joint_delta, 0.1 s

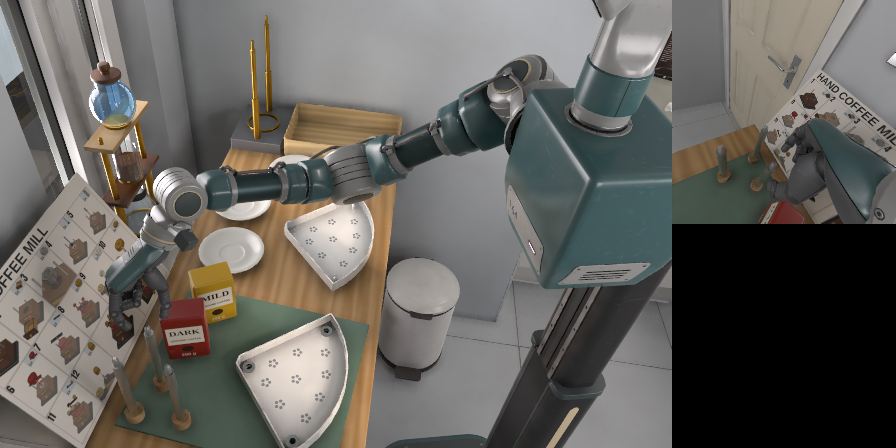R joints 45 18 -32 71 47 -66 8, 677 -55 203, -9 25 -96, 94 33 0, 29, tips 15 14 124, 16 74 125, 6 43 74, -10 40 66, -21 39 60. Torso joints 895. Base. Camera 463 564 993, -12 -72 -69, -99 11 5

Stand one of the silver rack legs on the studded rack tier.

R500501500501500499500496t500505500i500498500m501500500r501500500l500500499
